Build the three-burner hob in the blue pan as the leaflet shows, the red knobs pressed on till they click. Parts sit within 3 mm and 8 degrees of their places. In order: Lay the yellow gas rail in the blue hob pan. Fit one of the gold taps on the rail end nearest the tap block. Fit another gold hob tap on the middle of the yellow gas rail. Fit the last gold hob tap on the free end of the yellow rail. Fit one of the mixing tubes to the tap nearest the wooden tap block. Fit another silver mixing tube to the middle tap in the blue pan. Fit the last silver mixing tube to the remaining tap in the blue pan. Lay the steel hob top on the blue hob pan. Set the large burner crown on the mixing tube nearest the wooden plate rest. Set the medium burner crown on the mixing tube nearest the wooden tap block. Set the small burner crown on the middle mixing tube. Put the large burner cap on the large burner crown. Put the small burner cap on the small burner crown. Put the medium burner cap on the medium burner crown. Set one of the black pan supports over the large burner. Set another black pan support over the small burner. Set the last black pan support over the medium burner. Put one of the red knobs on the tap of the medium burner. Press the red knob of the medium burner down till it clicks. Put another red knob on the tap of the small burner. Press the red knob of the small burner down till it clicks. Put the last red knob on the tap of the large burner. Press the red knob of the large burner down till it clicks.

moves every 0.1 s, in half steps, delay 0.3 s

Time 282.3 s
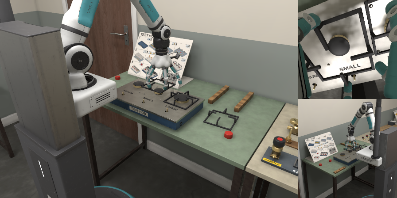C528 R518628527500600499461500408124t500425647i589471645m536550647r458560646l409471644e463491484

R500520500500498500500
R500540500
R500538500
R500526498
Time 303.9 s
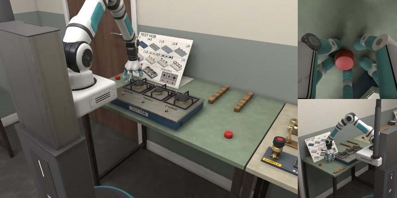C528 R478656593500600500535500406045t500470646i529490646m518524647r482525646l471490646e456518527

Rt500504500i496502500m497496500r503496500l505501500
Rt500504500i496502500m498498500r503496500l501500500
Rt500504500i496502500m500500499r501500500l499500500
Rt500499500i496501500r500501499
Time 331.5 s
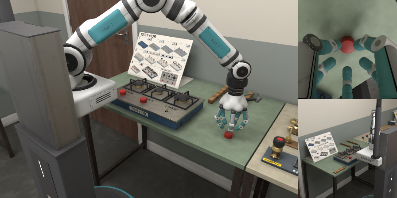C528 R585646453500600499422500438044t500470647i528491647m518524647r482524647l472491647e505519456

R498526500
R498524500
R498514500
hold
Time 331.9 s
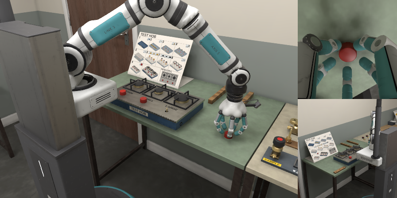C528 R585653453500600500421500438044t500470647i528491647m518524647r482524647l472491647e508523456

hold
Rt500502500i498501500m499499500r502498500l503501500
Rt500505500i495502500m497496500r503496500l506502500
Rt500505500r503496500
Rt500505500i495501500m497496500r503496500l506502500
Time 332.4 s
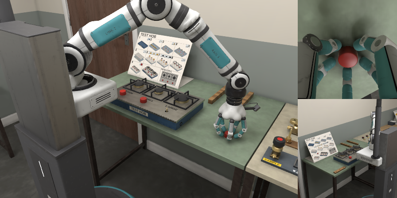C528 R585656453500600500421501438044t500470647i528491647m518524647r482524647l472491647e509525456

Rt500505500i494501500m497496500r503496500l506502500
Rt500505500i494502500m497496500r504495500l502500499
Rt500501500i497501499m498498499r502498499l504501499
Rt500506496i489504494m493491494r507491494l512504493
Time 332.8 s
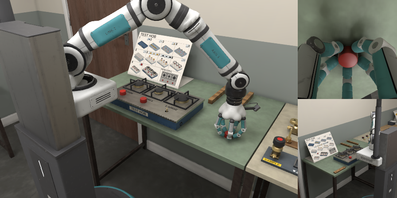C528 R585656453500600500421500438034t500476647i524493647m515521647r485520647l477493647e509525456

Rt500513493i481506489m488484490r512484489l521507489
Rt500516491i477508486m486481487r514481486l525508485
Ri477507486
hold
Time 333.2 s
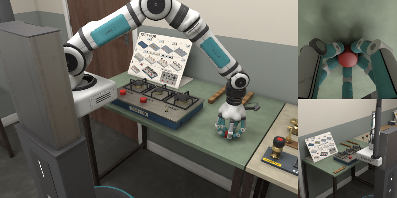C528 R585656453500600500421501438031t500478647i522493648m514519647r486519647l478493648e509525456

Rl523508486
hold
hold
R484478505500498500500
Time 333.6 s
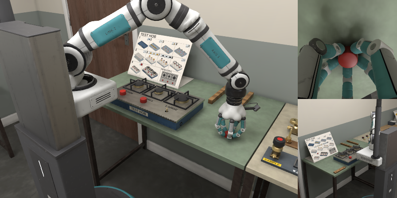C528 R585656453500600500421500438028t500479646i521493647m514518646r487518646l479494647e509525456

R470456513500494500500
R443448526500490498500
R421452537500486500500
R409452543500484502500
R409452543500482502500
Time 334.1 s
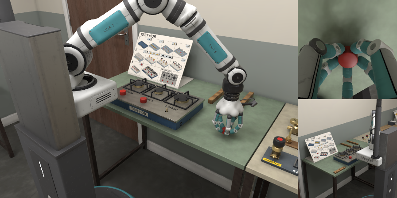C528 R581651455501600500423501436028t500479646i521493647m514518646r487518646l479494647e506521457

R409454543500482500500
R409454543500484500500m485483488r512481488l523507486
R409452543500484502500
R409452543500484502500
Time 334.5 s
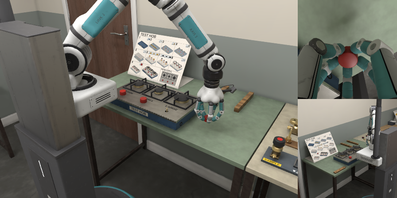C528 R564642463501600500431501428028t500479646i521493647m514518646r487518646l479494647e493505461

R409454543500484502500
R409454543500484502500
R411454541500484502500
R417460539500484502500
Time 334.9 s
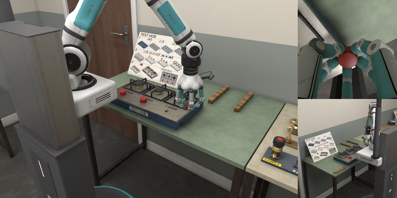C528 R542631474501600500441500419028t500479646i521493647m513518646r487518646l479493647e476493464

R441484528500488502500
R467508515502494502500
R488512504
R498504500
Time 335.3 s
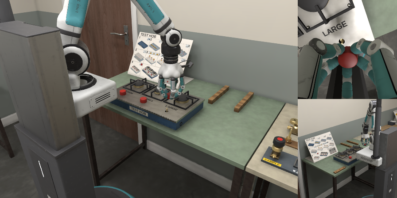C528 R525623482501600499451500413028t500479646i521493647m513519646r487518646l479493647e457485465

hold
hold
Ri477506486m486482487l523509486
hold
R502500498
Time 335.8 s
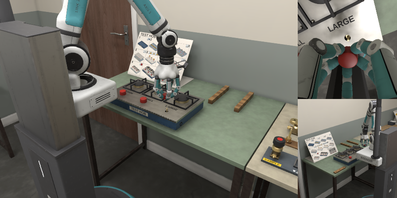C528 R521624484500600500453500412028t500479646i521493647m513519646r487518646l479493647e456485466

hold
R502500498
hold
hold
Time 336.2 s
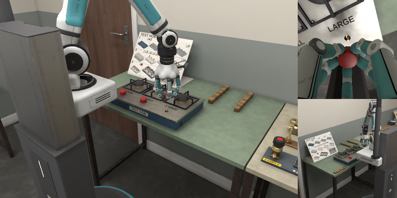C528 R521624484500600500453500412028t500479646i521493647m513518646r487518646l479493647e456485466

R500518498
R500538500
R502546500
R502542500
R500532498
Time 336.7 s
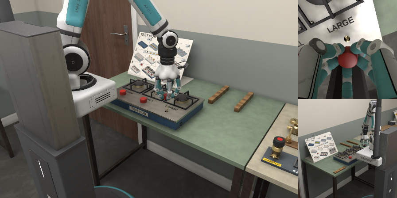C528 R521626484500600500453500412028t500479646i521493647m513518646r487518646l479493647e458485466

R498522498m487483488
R498516498
R498516500
R500516500
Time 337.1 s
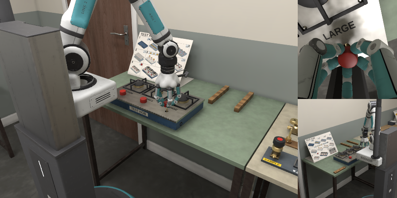C528 R522635484500600500453500412028t500479646i521493647m513518646r487518646l479493647e466489468

R500516500
R500510498
hold
hold
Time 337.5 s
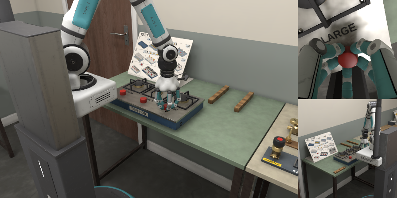C528 R522639484500600500453500412028t500479646i521493647m514518646r487518646l479494647e469490469

Rt500511494i482504490m489487491r510486491l518506490
Rt500504498i494502497m496495497r504495497l506502497
Rt500499500i501500500m500500501r499500500l499500500
Rm500501500
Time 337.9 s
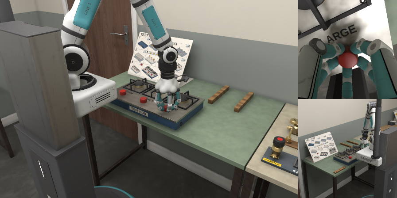C528 R522640484500600500453500412028t500479646i521493647m514518646r487518646l479494647e470491470

Rt500499500r500500499
Ri500500499m500500499r500500499l500500499
Rt500497500i502499500m502502500r499502500l498499500
Rt500493500i507498500m504505500r497505500l493498500
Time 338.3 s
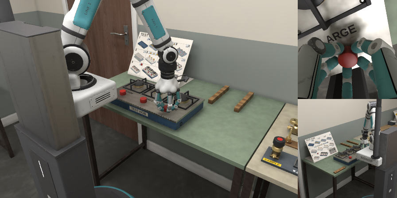C528 R522640484500600500453500412032t500477646i523493647m515520647r485519647l477493647e470491470

Rt500494500i507498500m504505500r497505500l493498500
Ri504499500m502503500r498503500l496498500
Rl499499500
hold
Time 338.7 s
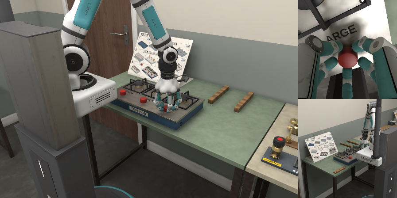C528 R522640484500600500453500412040t500472646i527492647m517523647r484522646l474492647e470491470

hold
R498490498
R498482498t500501500i498500500m499499500r501499500l502501500
R498480498t500505500i495501500m497496500r503496500l506502500
R498482498t500508500i492502500m495493500r505493500l509503500
R498484498t500510500i490503500m494491500r506491500l511504499
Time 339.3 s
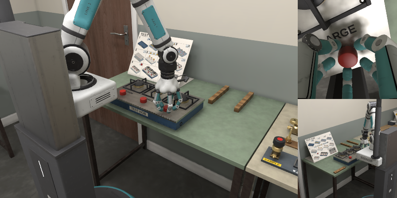C528 R522640484500600500453500412045t500470646i529491647m518525647r482524647l471490647e470490469

R498488498t500511500i489504500m493491500r507491500l508503499
Rt500505500i494502500m497496500r503496500l506502500
Rt500505500i494502499m496495499r503496499l505501500
R500498500t500504498i494502497m496495497r504495497l506502497
